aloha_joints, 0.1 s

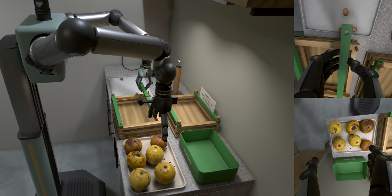R joints -37 126 28 98 -71 25 32, 505 -454 301, 0 0 -100, 0 100 0, 126, tips 0 -75 145, 23 74 147, 0 74 147, -23 74 147. L joints 96 22 -112 83 -72 11 -26, 563 128 145, -7 -1 -100, 100 4 -7, 16, tips 0 19 144, 23 -15 147, 0 -15 147, -23 -15 146. Torso joints 918. Base. Camera 278 -1125 863, 21 83 -53, 98 -21 5
[1.670, 0.385, -1.955, 1.455, -1.257, 0.198, -0.457, 0.13, 0.000, 0.019, 0.144, 0.023, -0.015, 0.147, 0.000, -0.015, 0.147, -0.023, -0.015, 0.146, -0.645, 2.197, 0.480, 1.716, -1.231, 0.442, 0.567, 1.00, 0.000, -0.075, 0.145, 0.023, 0.074, 0.147, 0.000, 0.074, 0.147, -0.023, 0.074, 0.147, 0.918, 0.000, 0.000, 0.000]

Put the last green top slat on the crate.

[1.654, 0.272, -1.962, 1.333, -1.245, 0.228, -0.458, 0.01, 0.000, -0.007, 0.131, 0.023, -0.001, 0.141, 0.000, -0.001, 0.141, -0.023, -0.003, 0.141, -0.640, 2.198, 0.481, 1.717, -1.235, 0.446, 0.567, 1.00, 0.000, -0.075, 0.145, 0.023, 0.074, 0.147, 0.000, 0.074, 0.147, -0.023, 0.074, 0.147, 0.916, 0.000, 0.000, 0.000]
